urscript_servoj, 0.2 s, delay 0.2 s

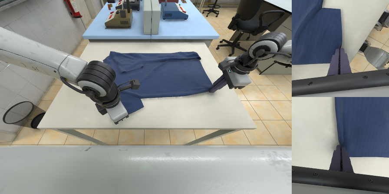R joints 107 68 -115 108 -92 73 -50, 457 -354 815, 14 0 -99, 99 0 14, 3. L joints 110 30 -115 134 -91 71 45, 307 116 815, 7 5 -100, -82 -57 -9, 3. Torso joints 274. Base. Head 0 57. Camera 140 0 1230, 55 0 -84, 0 -100 0
servoj([1.8653, 1.1906, -2.0138, 1.8928, -1.6108, 1.2711, -0.8709]) # right
rq_move(250) # right
servoj([1.9179, 0.5292, -2.0027, 2.3345, -1.5863, 1.2465, 0.7896]) # left
rq_move(250) # left
set_torso([0.274])
set_base([0.000, 0.000, 0.0000])
set_head([-0.0002, 0.9927])

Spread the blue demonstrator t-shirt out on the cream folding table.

servoj([1.8746, 1.1700, -2.0020, 1.8613, -1.5727, 1.3056, -0.8910]) # right
rq_move(249) # right
servoj([1.9792, 0.5297, -1.9446, 2.3056, -1.4647, 1.3018, 0.6688]) # left
rq_move(251) # left
